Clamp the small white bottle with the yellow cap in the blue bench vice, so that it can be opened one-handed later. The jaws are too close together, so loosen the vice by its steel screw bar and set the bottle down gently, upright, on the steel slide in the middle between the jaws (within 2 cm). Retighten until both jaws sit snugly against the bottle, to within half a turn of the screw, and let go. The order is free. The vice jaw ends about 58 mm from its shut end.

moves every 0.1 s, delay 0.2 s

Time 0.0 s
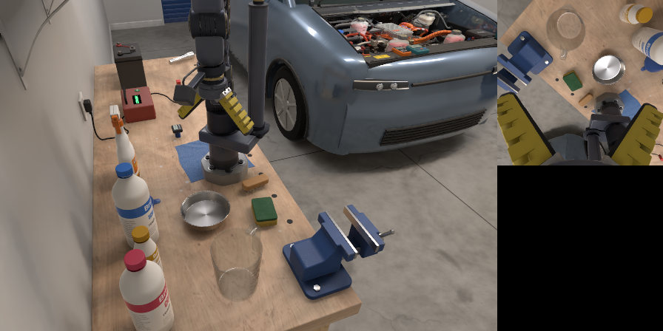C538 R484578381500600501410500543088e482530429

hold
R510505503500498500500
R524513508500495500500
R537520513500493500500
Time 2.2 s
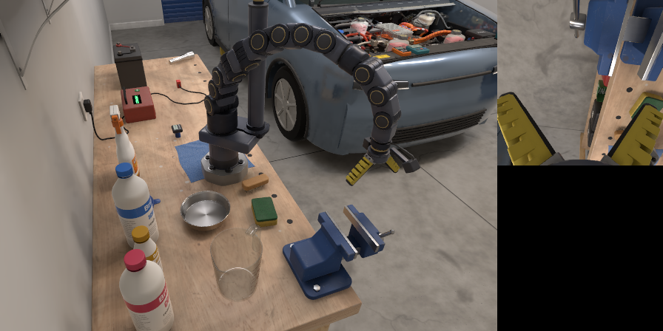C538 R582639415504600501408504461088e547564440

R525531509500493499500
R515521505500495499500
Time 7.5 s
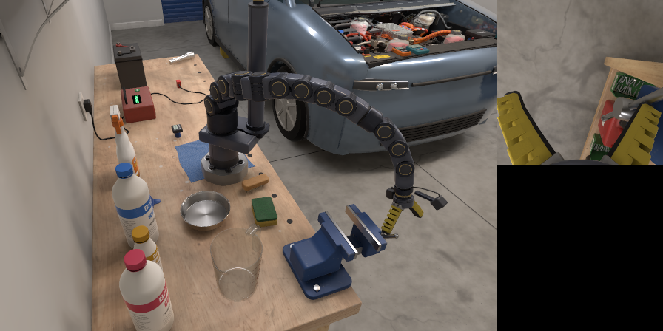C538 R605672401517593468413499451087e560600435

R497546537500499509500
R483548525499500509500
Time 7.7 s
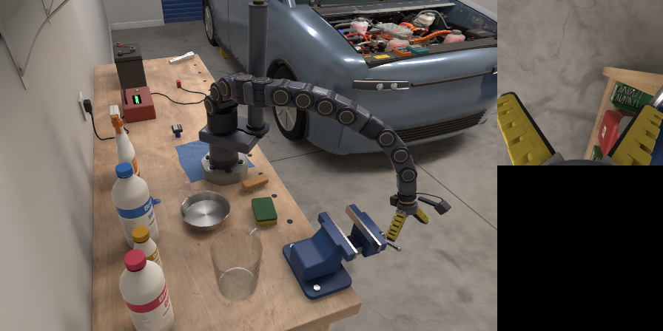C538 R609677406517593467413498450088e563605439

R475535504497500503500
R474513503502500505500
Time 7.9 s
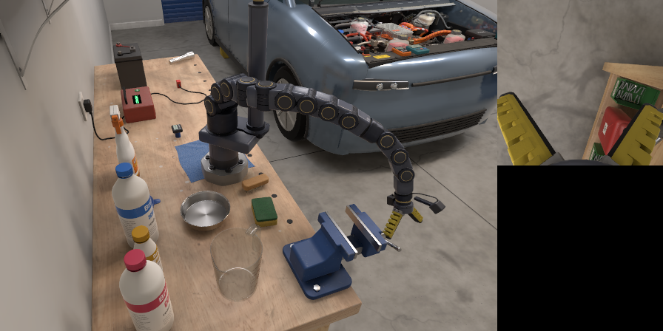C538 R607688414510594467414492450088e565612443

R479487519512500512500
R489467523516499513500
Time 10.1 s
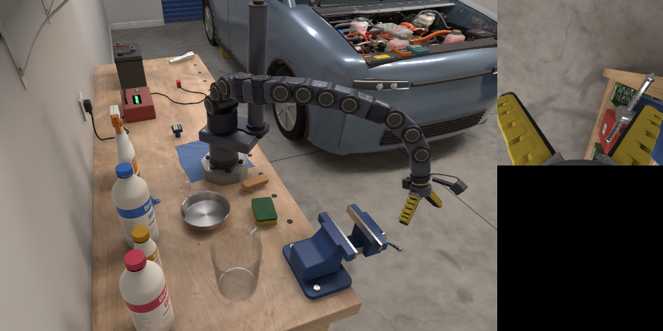C538 R610650405517593466412499453066e561589439

R451473489504515499500
R444484485504518499500
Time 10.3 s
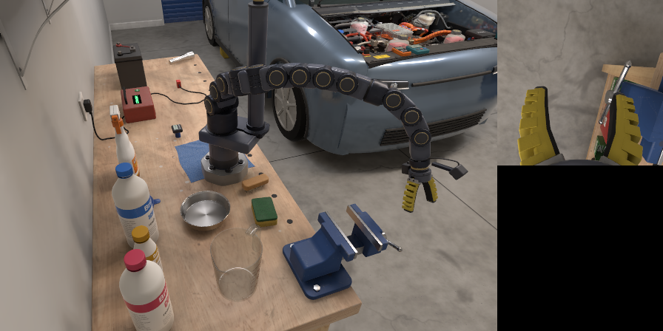C538 R603644403515593467409501459058e556578441

R440491483504519498500
R439493483505521498500
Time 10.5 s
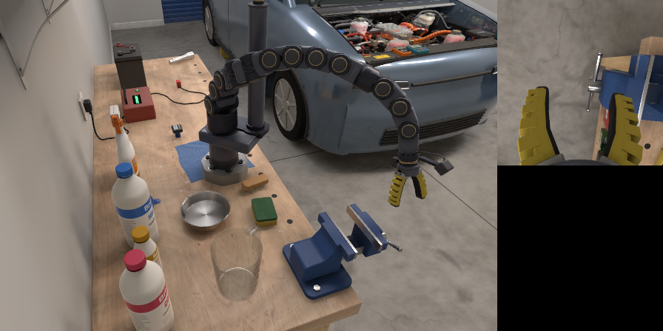C538 R591641400512594468404503472058e551570442

R439494485506522498500
R438495487506523498500
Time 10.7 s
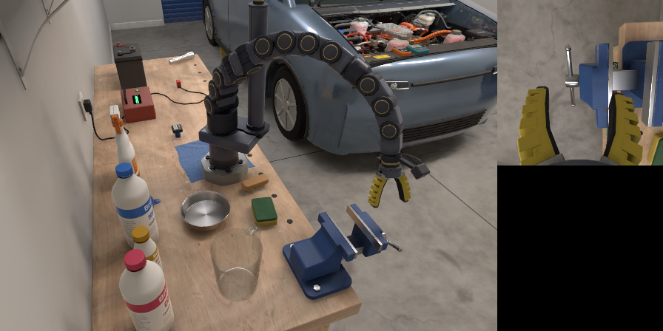C538 R578639396509595470401506488058e545564441

R437494489506524498500
R437494491506525498500
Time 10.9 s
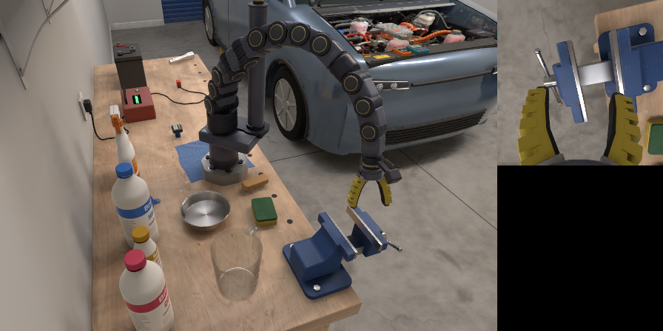C538 R564638394506596473400508505058e538560439

R438494494505525498500
R437496497506525499500
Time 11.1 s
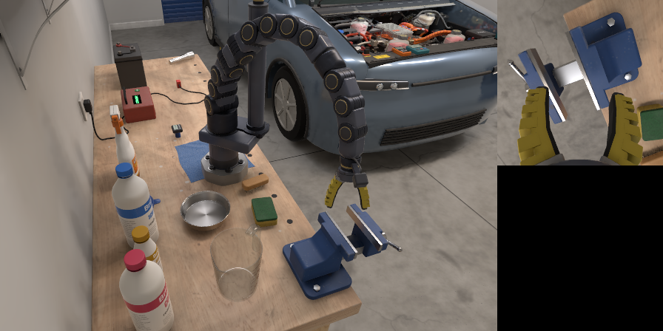C538 R550636392503597476403509524058e531556437

R437495498506524498500
R436495500506524498500
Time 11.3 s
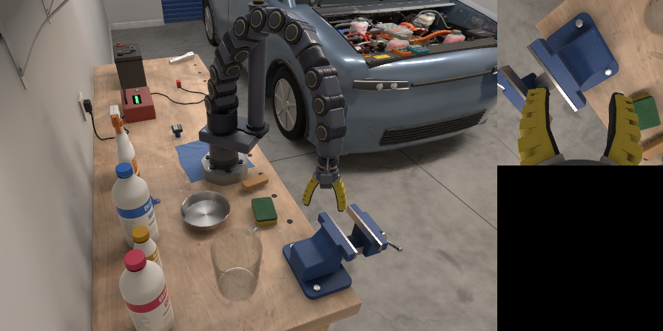C538 R536635391500598480410509542058e523553435

R437496501506524498500
R436496502506523498500
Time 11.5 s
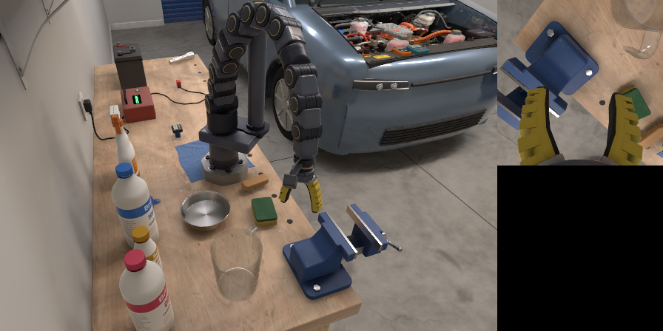C538 R522634391499599485419508558058e514550432

R436496502505522498500
R437496501504521499500
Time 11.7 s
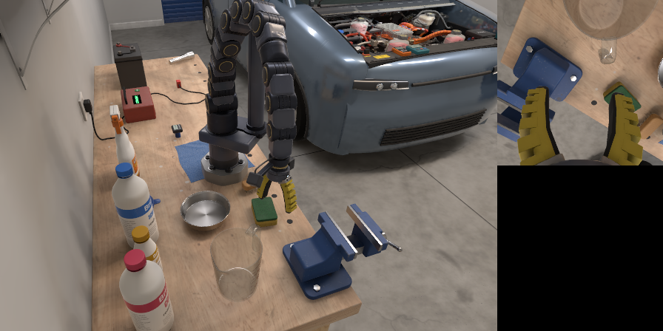C538 R508633392499599490431506572058e505548431

R437497499504519499500
R437498496504517499500
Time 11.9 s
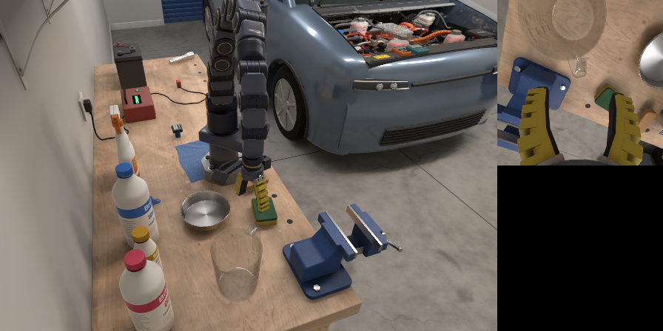C538 R491632392499600494447504585058e495547429

R437500493504514499500
R438502490503511499500
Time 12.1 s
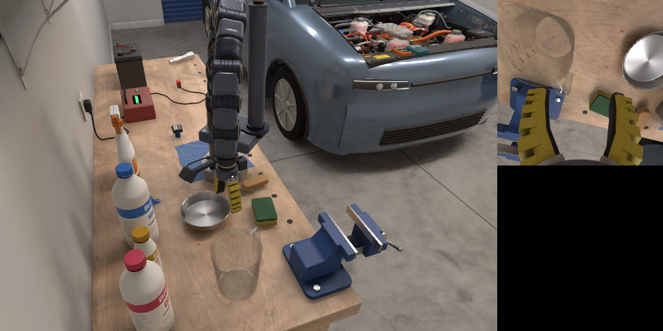C538 R480632391499600497456503590058e485546427

R441503487502508500500
R445504486
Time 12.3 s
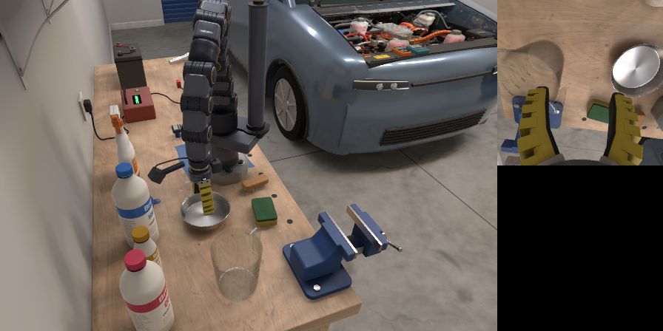C538 R467632389500600499463501593058e475548423

R453504486
R462505488
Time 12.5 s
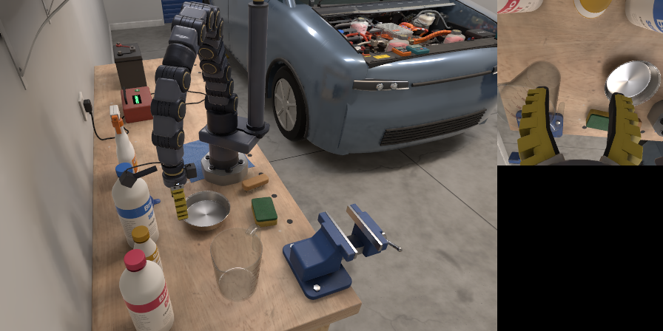C538 R454633386500600500467500594058e466550420

R475503491
R490502497
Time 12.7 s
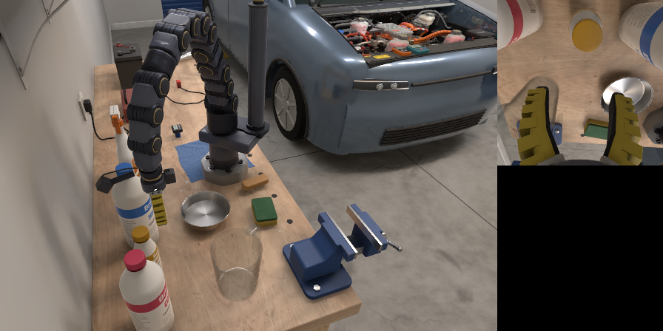C538 R446634383500600500466500594058e459552418

hold
hold
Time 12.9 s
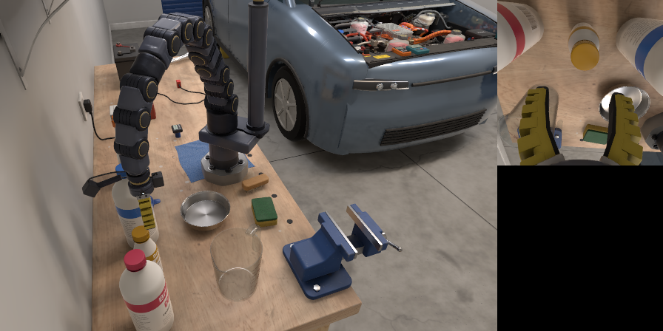C538 R443635382500600500466500594058e457553417

hold
hold
R501500499
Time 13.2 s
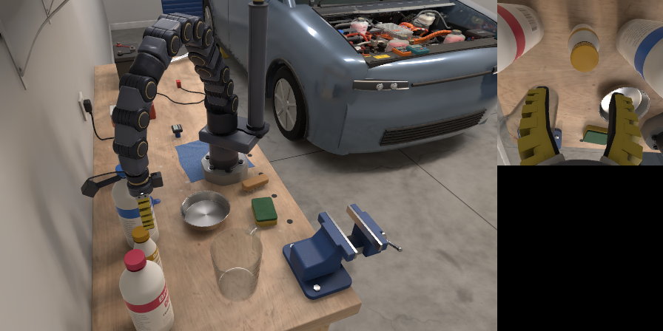C538 R443634382499600500466500594058e457553417

hold
hold
hold
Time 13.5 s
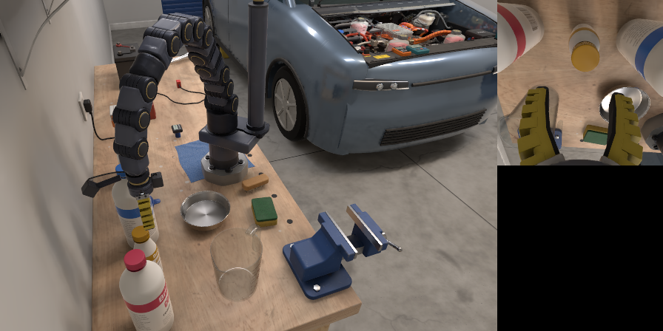C538 R443635382499600500466500594058e457553417

R492512498
R484525496
R486532497
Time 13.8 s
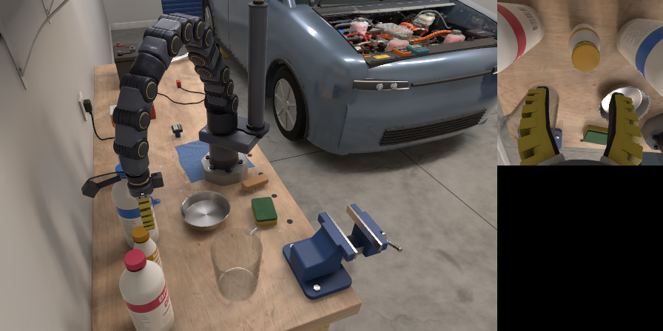C538 R443635382499600500466500594058e456554416

R491532498
R496527499
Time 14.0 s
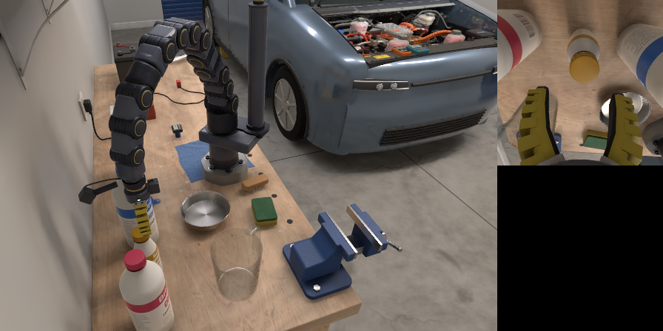C538 R439642381500600500466500594058e453559413

R499520500
R500511499
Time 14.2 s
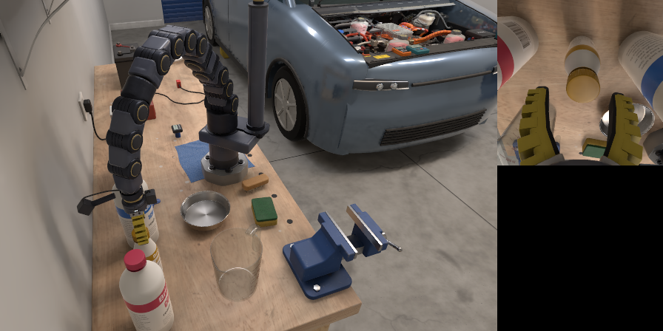C538 R438649381500600500466500594058e451564411

R500504500
hold
